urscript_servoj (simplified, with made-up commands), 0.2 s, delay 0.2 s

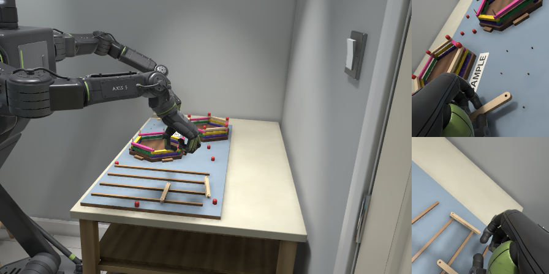R joints 86 36 -87 84 71 -64 43, 593 -135 141, -15 6 -99, 97 18 -13, 9, tips 18 30 106, 18 64 108, 7 44 74, -10 40 66, -22 39 60. L joints 87 81 -115 72 141 -51 -82, 424 514 35, 0 -1 -100, -68 73 0, 1, tips 18 -34 106, 18 -57 108, 7 -44 65, -10 -41 58, -21 -41 53. Torso joints 432. Base. Camera 759 -1135 557, -9 94 -34, 99 11 5
right: servoj([1.4926, 0.6203, -1.5237, 1.4599, 1.2350, -1.1160, 0.7534])
right: rq_move(232)
right: set_thumb([0.018, 0.030, 0.106])
right: set_index([0.018, 0.064, 0.108])
right: set_middle([0.007, 0.044, 0.074])
right: set_ring([-0.010, 0.040, 0.066])
right: set_little([-0.022, 0.039, 0.060])
left: servoj([1.5175, 1.4131, -1.9995, 1.2515, 2.4558, -0.8817, -1.4291])
left: rq_move(251)
left: set_thumb([0.018, -0.034, 0.106])
left: set_index([0.018, -0.057, 0.108])
left: set_middle([0.007, -0.044, 0.065])
left: set_ring([-0.010, -0.041, 0.058])
left: set_little([-0.021, -0.041, 0.053])
set_torso([0.432])
set_base([0.000, 0.000, 0.0000])

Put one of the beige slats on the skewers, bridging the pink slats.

right: rq_move(231)
right: set_little([-0.021, 0.039, 0.060])
left: servoj([1.5906, 1.3399, -1.9295, 1.3223, 2.3469, -1.0626, -1.4428])
left: rq_move(253)
left: set_thumb([0.018, -0.036, 0.106])
left: set_index([0.019, -0.055, 0.106])
left: set_middle([0.007, -0.044, 0.066])
left: set_ring([-0.010, -0.042, 0.059])
set_base([0.000, 0.000, -0.0001])
